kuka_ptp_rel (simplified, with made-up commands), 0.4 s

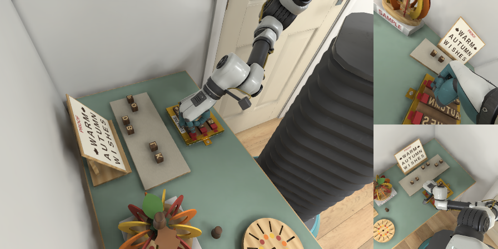R joints -30 29 112 -5 -53 53, 294 -397 40, 2 -1 -100, 87 -50 2, 0, tips 21 43 81, 18 43 123, 6 44 74, -10 40 66, -22 39 60. Torso joints 438. Base. Camera 687 -211 597, -56 -29 -78, -55 83 8

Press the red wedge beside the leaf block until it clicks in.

PTP_REL {A1 -2.08, A2 3.29, A3 5.01, A4 1.12, A5 -3.47, A6 2.64}
SET_index({index_x -0.4, index_y 3.4, index_z 1.9})
